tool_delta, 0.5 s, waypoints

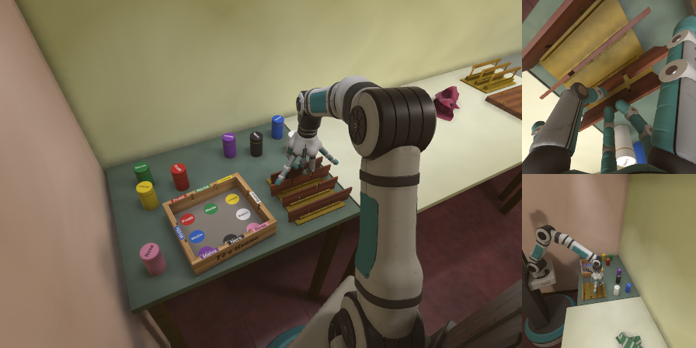R 148 696 721, 0 100 0, -44 0 90, 22, tips 0 -19 147, 112 -36 130, 11 15 147, -11 15 146, -112 -36 130. Base. Camera 786, 1 71 70, 100 -1 0

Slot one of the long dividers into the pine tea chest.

R501493507500500500498t500502500i502499499m499498500r501499500l498500499 B500500500
